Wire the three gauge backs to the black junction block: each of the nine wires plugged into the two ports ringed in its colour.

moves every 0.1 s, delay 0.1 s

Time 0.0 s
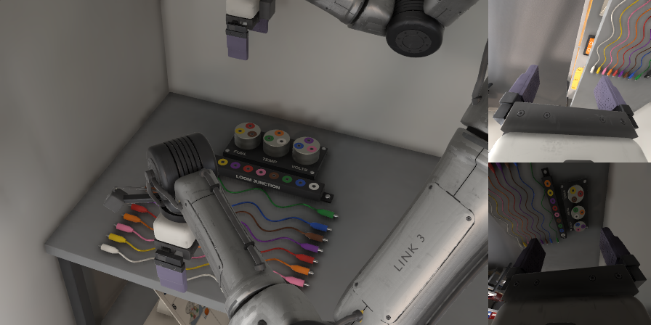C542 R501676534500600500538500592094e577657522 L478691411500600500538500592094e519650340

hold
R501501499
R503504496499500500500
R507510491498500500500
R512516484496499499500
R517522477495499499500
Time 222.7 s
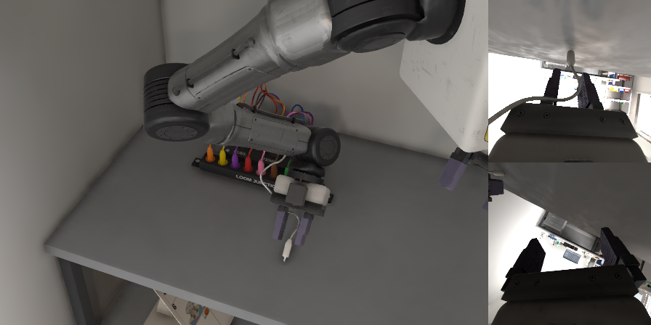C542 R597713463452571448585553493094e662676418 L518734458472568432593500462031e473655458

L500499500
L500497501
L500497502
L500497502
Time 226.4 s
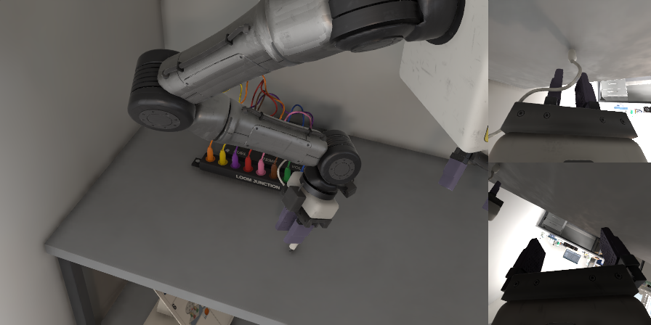C542 R597713463452571448585553493094e662676418 L518734462456588484539502408024e469650460

L496507501498508502500
L495509500
L494511498
L494511497
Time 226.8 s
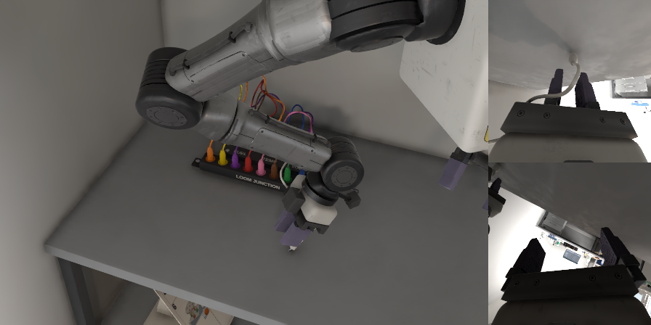C542 R597713463452571448585553493094e662676418 L517737463452587487527500404024e472651462

L496508498500500500500
L497505500
L499503500
hold
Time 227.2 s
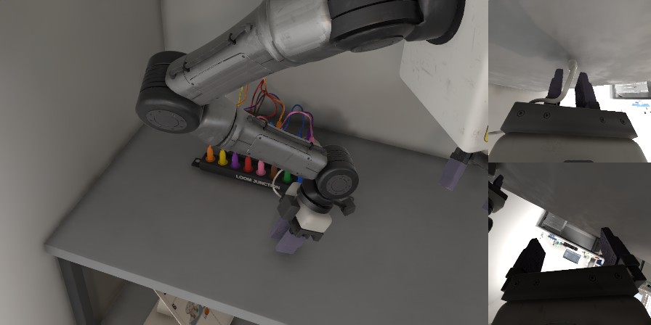C542 R597713463452571448585553493094e662676418 L515740462452586486527500404024e472652461

hold
L500500500500500500476
hold
hold
hold
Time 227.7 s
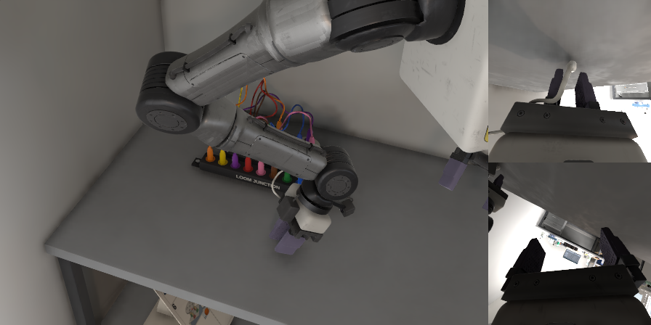C542 R597713463452571448585553493094e662676418 L515741462452586486527500404024e472652461

hold
hold
hold
hold
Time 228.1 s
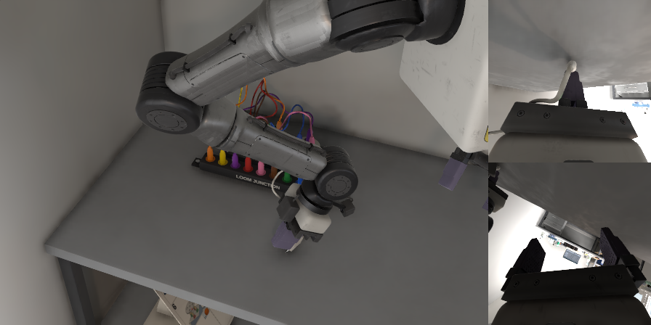C542 R597713463452571448585553493094e662676418 L515741462452586486527500404000e472652461

hold
hold
L500500500500500500524
hold
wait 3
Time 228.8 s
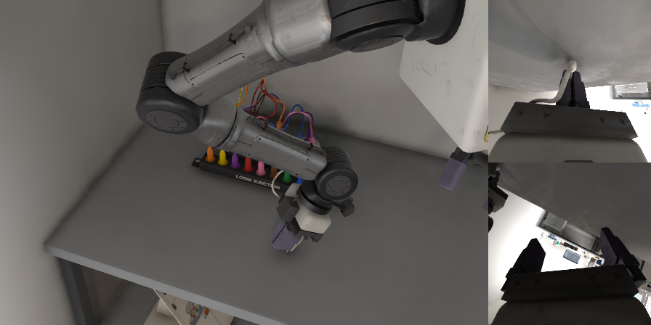C542 R597713463452571448585553493094e662676418 L515741462452586486527500404008e472652461

hold
hold
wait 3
L500497499
L500494497
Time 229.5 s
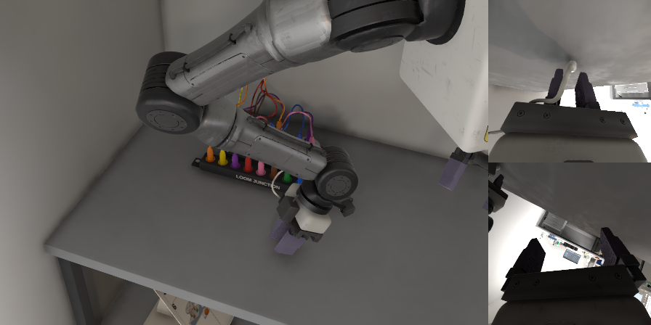C542 R597713463452571448585553493094e662676418 L515741462452586486527500404024e472652461

L499489495
L499486493
L499484491
L499484491e493493499
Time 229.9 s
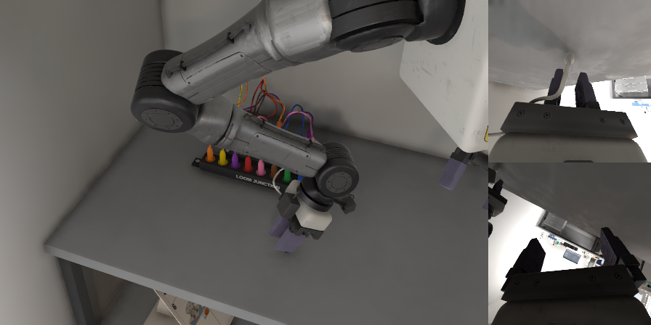C542 R597713463452571448585553493094e662676418 L515736460452586487527500404024e470651460

L499487493
L499492496
hold
L500499499
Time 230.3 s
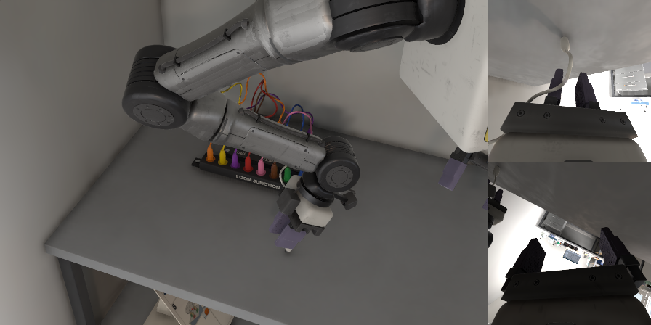C542 R597713463452571448585553493094e662676418 L514731457452586487527500404024e467648459

hold
hold
hold
L501501502501501496507
